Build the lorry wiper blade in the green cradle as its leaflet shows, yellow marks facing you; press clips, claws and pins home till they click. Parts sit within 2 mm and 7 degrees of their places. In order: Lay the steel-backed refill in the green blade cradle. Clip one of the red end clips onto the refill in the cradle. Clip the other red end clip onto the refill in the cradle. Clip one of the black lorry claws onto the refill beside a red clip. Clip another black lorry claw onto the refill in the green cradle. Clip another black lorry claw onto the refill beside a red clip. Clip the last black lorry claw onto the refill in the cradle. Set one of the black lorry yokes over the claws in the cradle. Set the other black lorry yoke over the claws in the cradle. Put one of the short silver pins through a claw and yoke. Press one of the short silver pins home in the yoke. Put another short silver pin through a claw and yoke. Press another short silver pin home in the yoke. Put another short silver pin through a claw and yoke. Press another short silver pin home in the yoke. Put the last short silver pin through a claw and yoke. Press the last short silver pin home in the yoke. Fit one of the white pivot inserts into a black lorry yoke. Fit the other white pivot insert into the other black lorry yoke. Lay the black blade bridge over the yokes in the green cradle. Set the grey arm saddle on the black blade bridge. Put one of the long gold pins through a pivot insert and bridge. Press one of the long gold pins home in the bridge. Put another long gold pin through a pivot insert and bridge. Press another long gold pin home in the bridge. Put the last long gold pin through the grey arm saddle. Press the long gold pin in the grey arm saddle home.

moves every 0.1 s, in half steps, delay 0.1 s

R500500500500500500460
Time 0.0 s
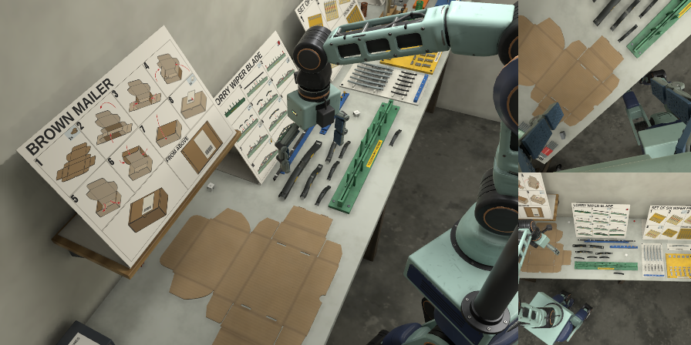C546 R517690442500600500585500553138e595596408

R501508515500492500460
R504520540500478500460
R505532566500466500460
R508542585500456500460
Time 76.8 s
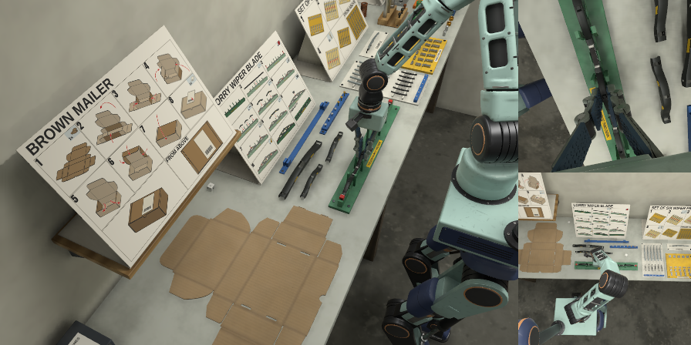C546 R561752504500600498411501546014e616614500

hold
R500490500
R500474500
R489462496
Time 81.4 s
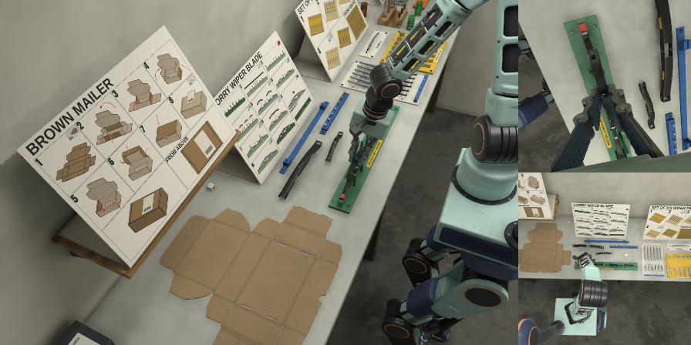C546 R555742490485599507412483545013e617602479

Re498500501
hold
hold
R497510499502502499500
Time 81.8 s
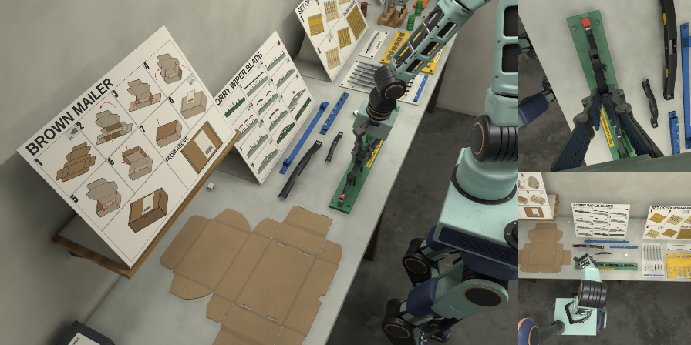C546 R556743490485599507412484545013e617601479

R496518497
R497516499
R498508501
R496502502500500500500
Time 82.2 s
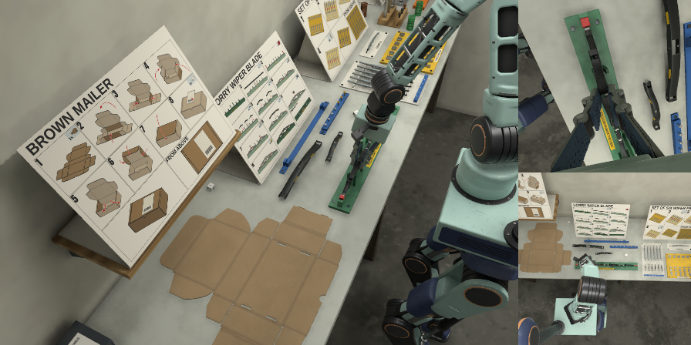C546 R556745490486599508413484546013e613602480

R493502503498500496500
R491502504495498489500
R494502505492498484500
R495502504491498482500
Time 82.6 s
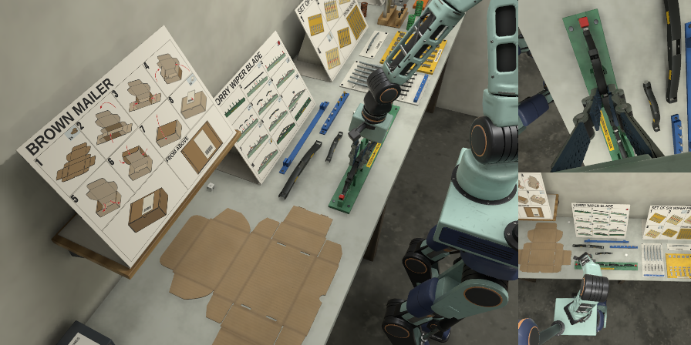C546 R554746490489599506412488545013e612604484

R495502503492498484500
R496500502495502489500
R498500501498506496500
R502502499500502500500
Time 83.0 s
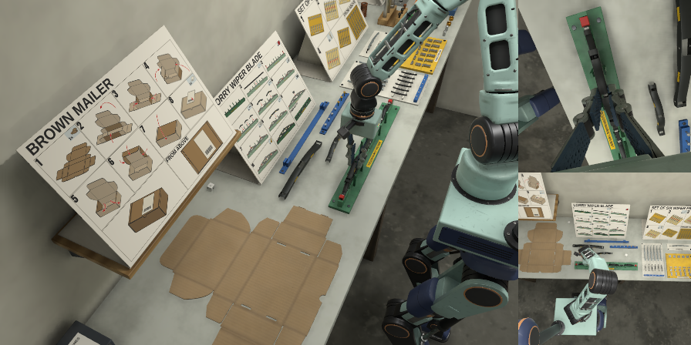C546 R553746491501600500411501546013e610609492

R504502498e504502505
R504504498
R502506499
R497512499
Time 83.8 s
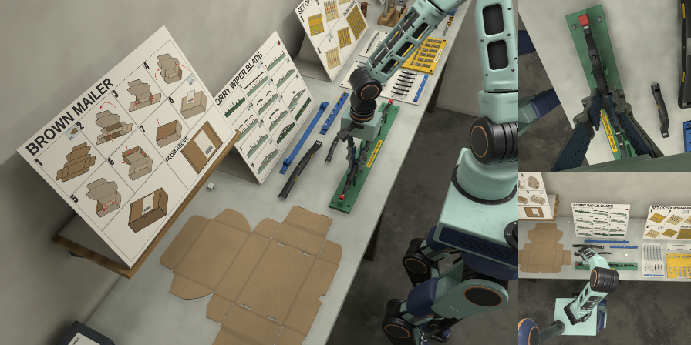C546 R554748491501600500412501547013e609610494

hold
R498500501
hold
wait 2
R500500500
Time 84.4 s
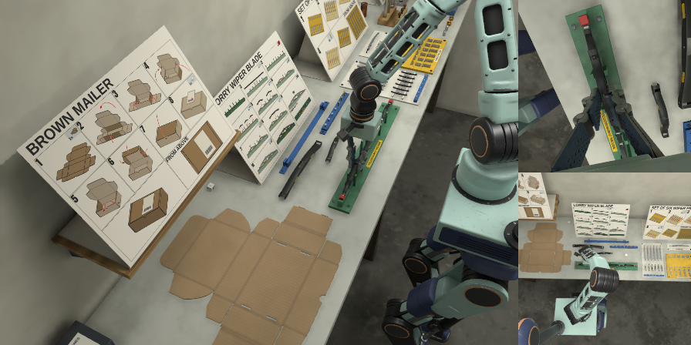C546 R554748491501600500412501547013e609610494

hold
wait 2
R500500500500500500510
R500500500500500500508
hold
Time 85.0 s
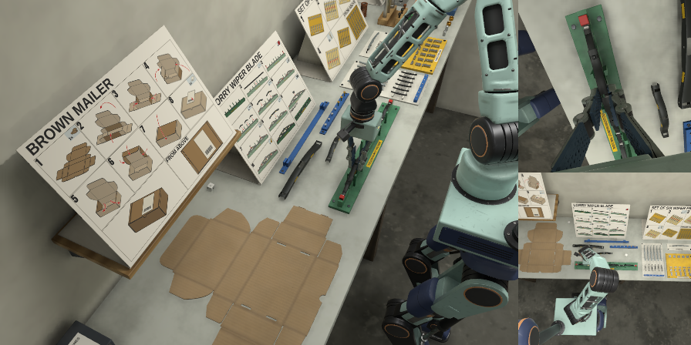C546 R554748491501600500412501547013e609610494

hold
R500498500
R500486500
R496474506
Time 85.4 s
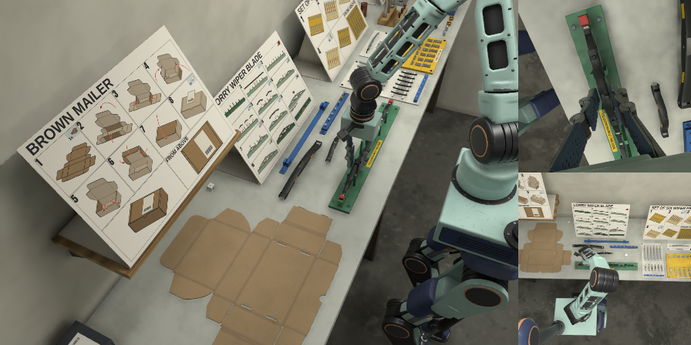C546 R554748491501600500412501547022e609610493

R490468529500498500500
R481474558500496500500
R473496582500496500500
R468520595498496501500
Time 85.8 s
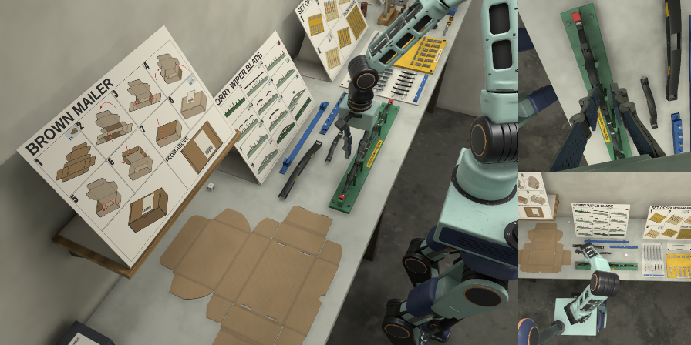C546 R552742497501600500411500545022e613609494

R466536596498494501500
R469540593
R475536577503496501500
R482528555
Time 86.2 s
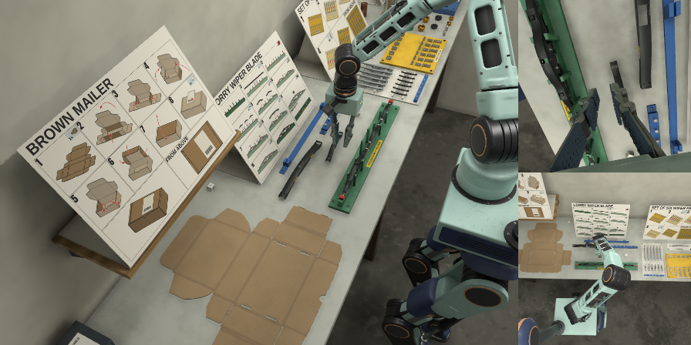C546 R545748517501600498409501542022e610621508

R490514529
hold
R500500500
hold
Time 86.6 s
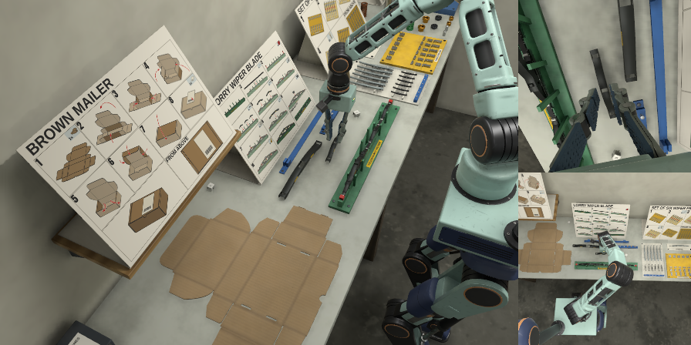C546 R542752525500600499409501541022e608626512

R500504500
R502520499e499514512
R502534499500498500500
R503530501
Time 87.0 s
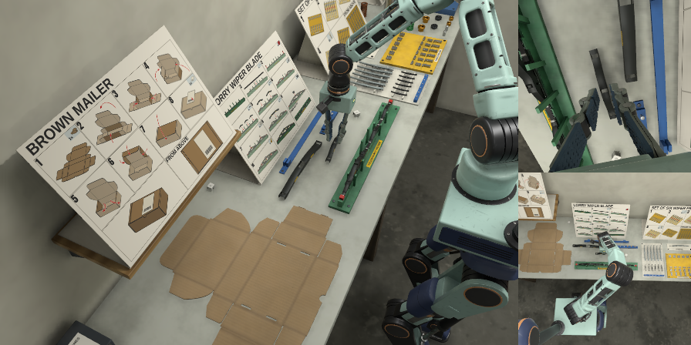C546 R542753525500600500409500541022e608627513

R500516500
R499508498
hold
R500500500
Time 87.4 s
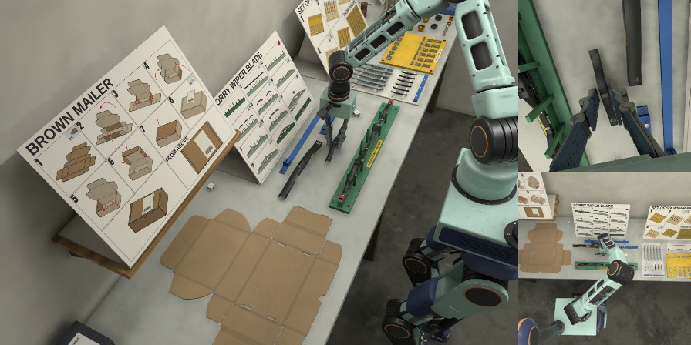C546 R542758525500600500409500540022e607629515

R500498500500500500478
hold
hold
hold
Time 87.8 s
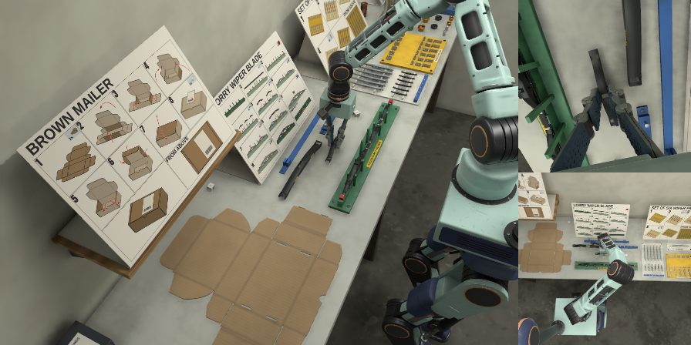C546 R542758525500600500409500540014e607629515

hold
hold
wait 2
R500490500
R505480502
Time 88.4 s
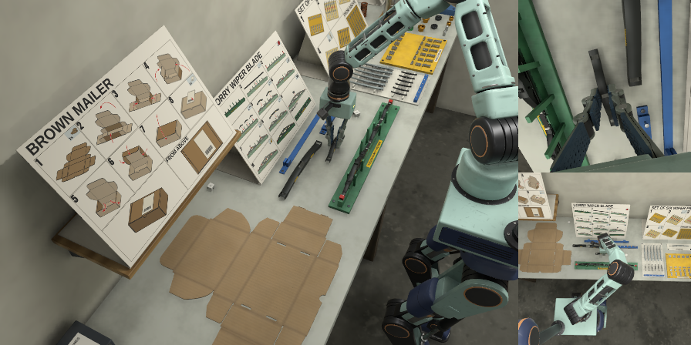C546 R542758525500600500409500540013e607629515

R525470510501502502500
R546462522503502505500
R563452530503502507500
R570448531502502508500
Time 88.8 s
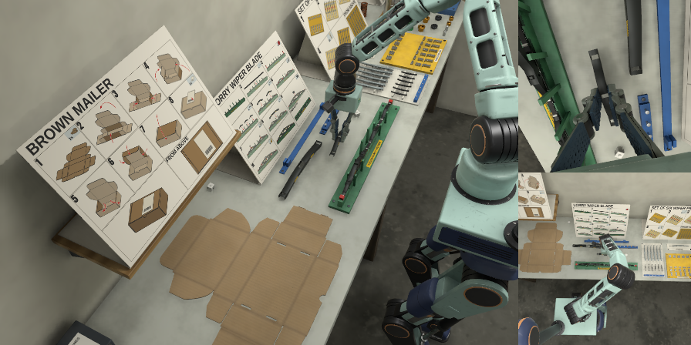C546 R548752527498600501409498541013e614624511

R573448531502504508500
R576448534503504507500
R576452534503502507500
R576460534503502507500e574484460
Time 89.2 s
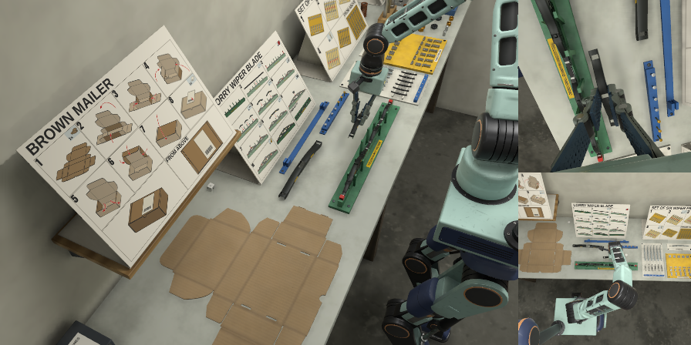C546 R563740534491600504410491543013e631615502

R576486534503504507500e567496474
R572514534503504507500
R552534524
R528540513
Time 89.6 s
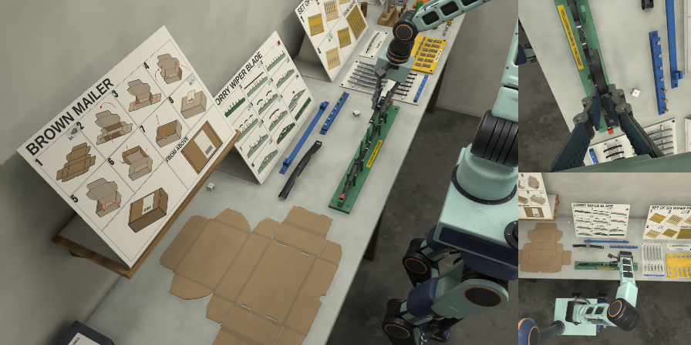C546 R579737541485599507412484545013e646614496

R509526505502500499500
hold
hold
hold
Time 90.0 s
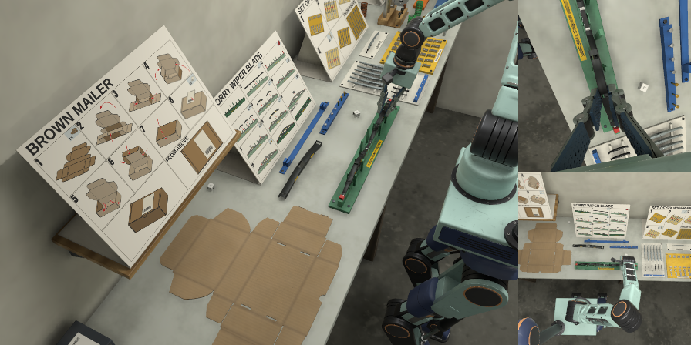C546 R583742543485599507412483545013e647616498

hold
R500512500500502500500
R497520499
R497518499
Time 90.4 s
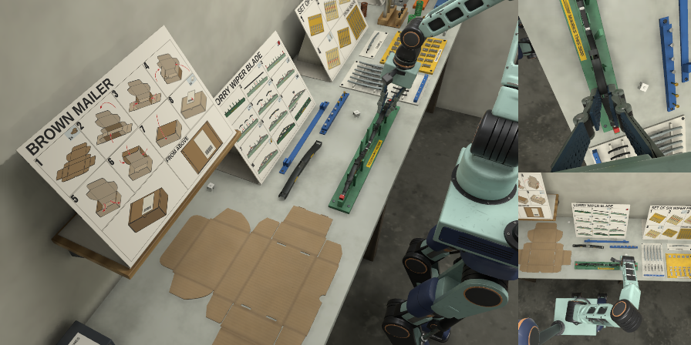C546 R583743543485599507412483545013e646616499

R498508501
R496502502
R495502503498500496500
R493502503495500489500
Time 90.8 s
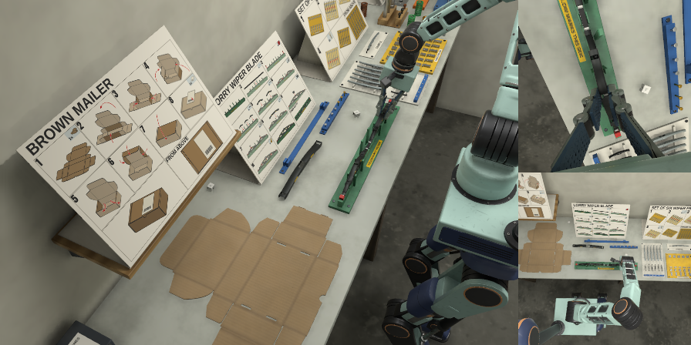C546 R582746543485599507413483545013e645617500

R492500506492498484500
R491500504491498482500
R493500503492498484500
R495500503496502491500
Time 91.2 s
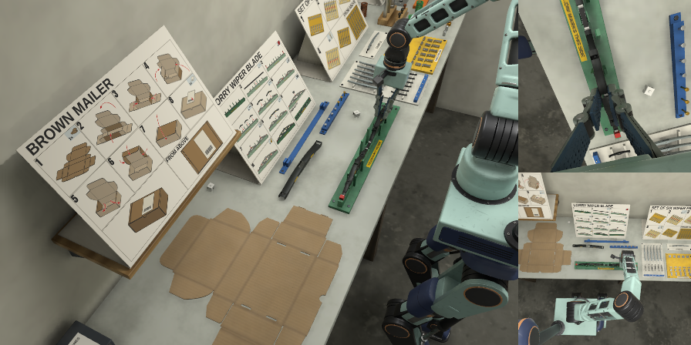C546 R581746544496600501411496545013e640619505

R498500501499504498500
R502500499
R502502499503500501500
R502504499
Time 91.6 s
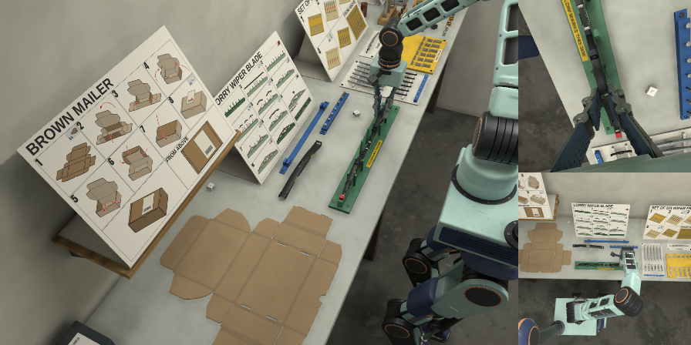C546 R581746544500600499411501546013e637620507

R500506500500500500500
R500512500
R498514501
R498508501
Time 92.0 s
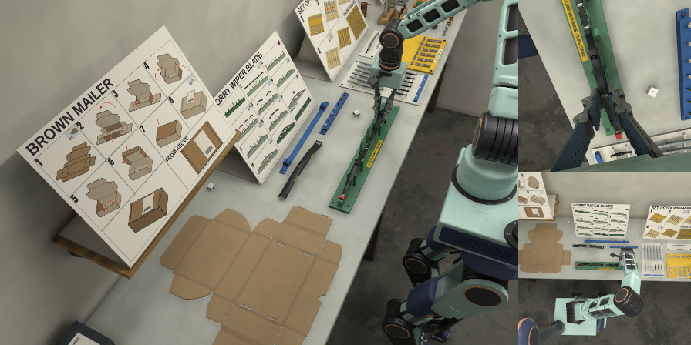C546 R581748544500600500411500546013e637621507

hold
R500506500
hold
R500500500
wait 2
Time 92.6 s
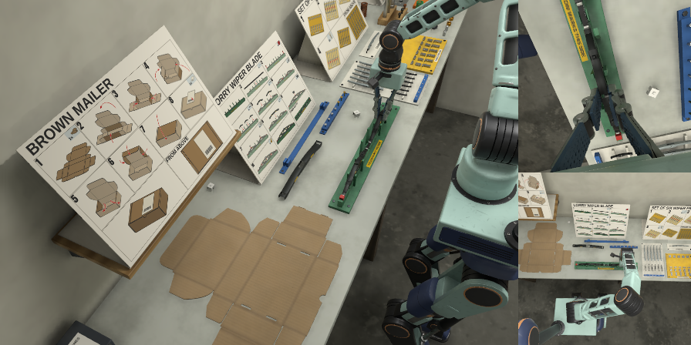C546 R581748544500600500411500546013e637621507

hold
R498500501500500500510
R498500501500500500508
hold
hold
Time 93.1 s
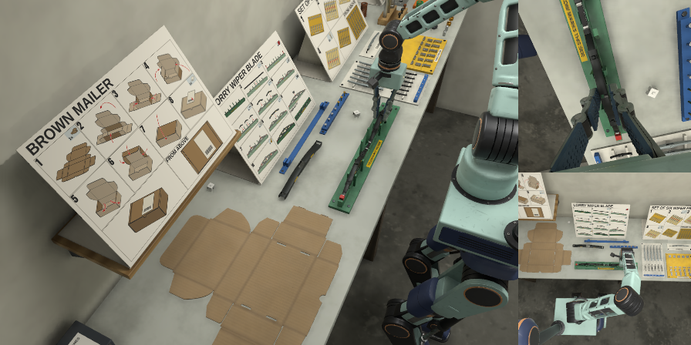C546 R581748544500600500411500546022e636621507

hold
R502490499
R500478500
R485468505509500496500
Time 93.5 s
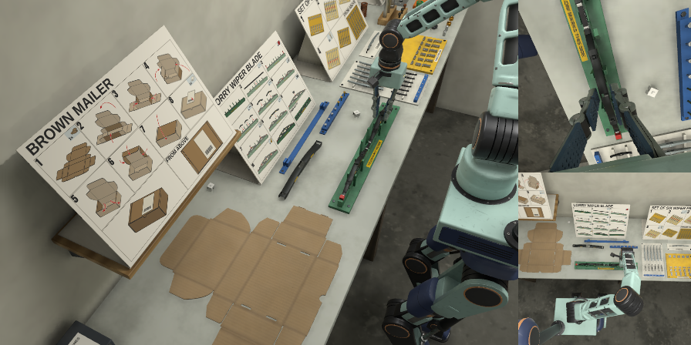C546 R581746544500600500411500546022e637620507

R464464513520498490500
R438478523534496484500
R421500529543496479500
R409514533549496477500e364512503
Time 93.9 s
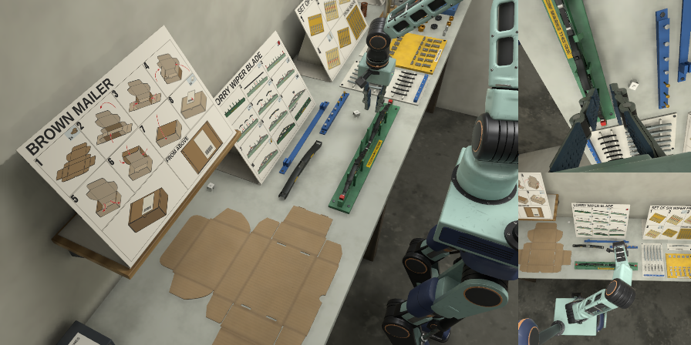C546 R572741548509598518410500545022e626615502

R409520533551496477500e364534512
R410524534553496477500
R409524533553496477500
R409524533551496477500
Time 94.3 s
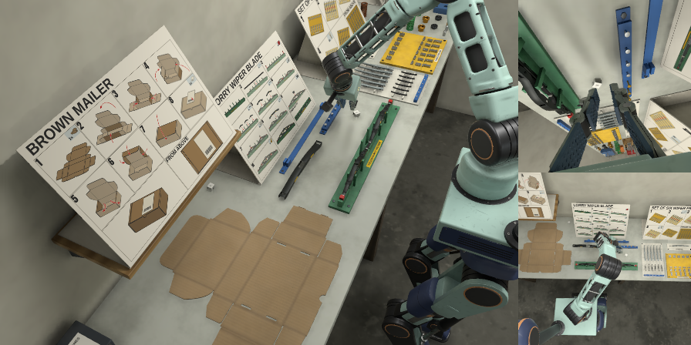C546 R553746555524582552409500542022e597621504

R413524531550494478500
R428520526542494482500e394592491
R446516517533496486500
R470510512521498492500
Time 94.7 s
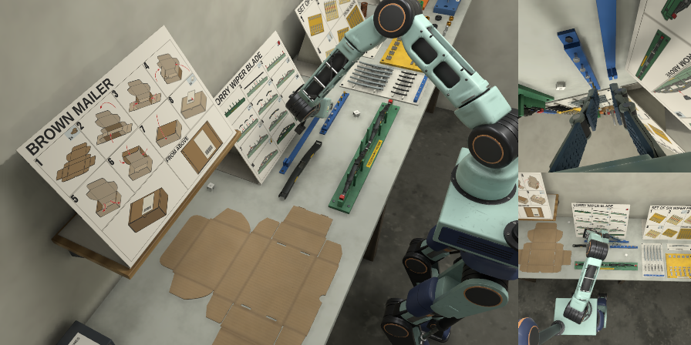C546 R536750561533557576408501539022e570640503

R489504505510498497500
R501500502
hold
hold
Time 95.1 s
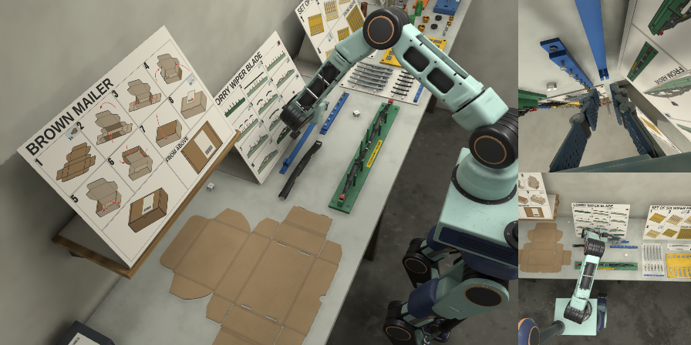C546 R533751562533551580408500539022e564646502

B494502500
B481507500
B467513500
B456517499
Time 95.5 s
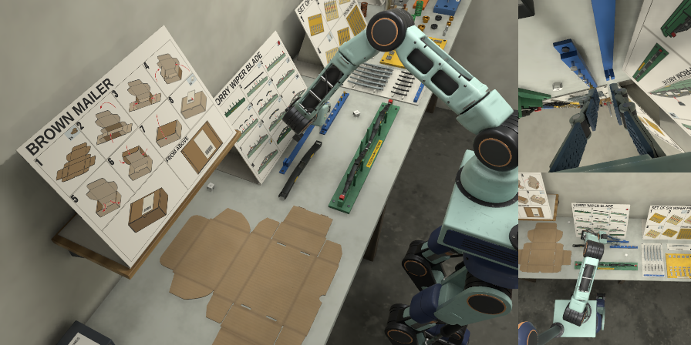C546 R537751559533551579408501539022e566646499

B450519499
B449520499
B454518500
B464514500
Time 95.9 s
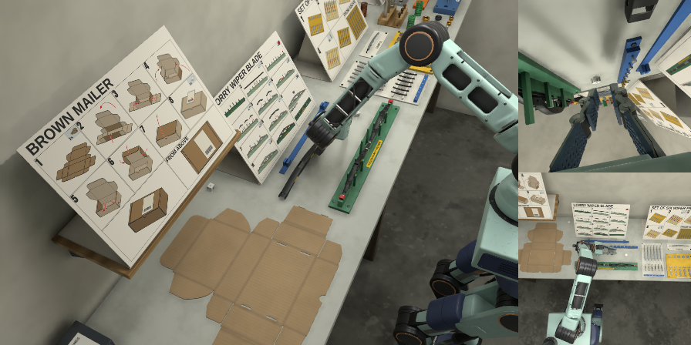C546 R553751541533551580408500539022e581646483

B478508500
hold
hold
hold
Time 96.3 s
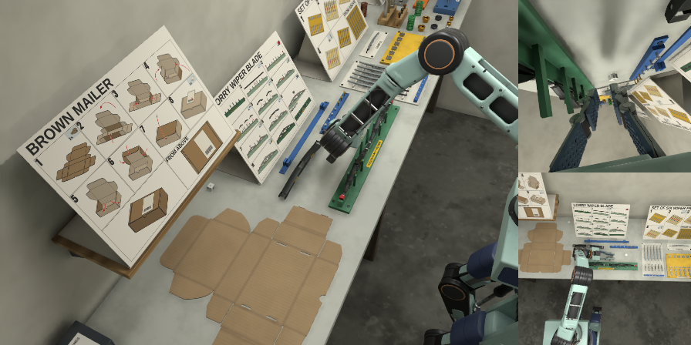C546 R559751535533551580408500538022e589646474

hold
hold
hold
R473498513
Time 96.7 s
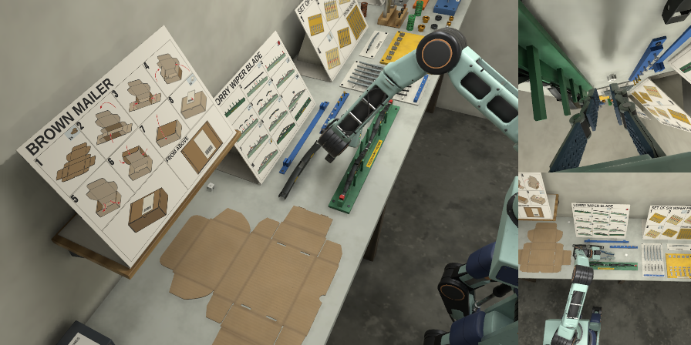C546 R558751536533551580408500539022e589646475

R445498529
R423504539
R416508543e467564500
R429518537500498500500
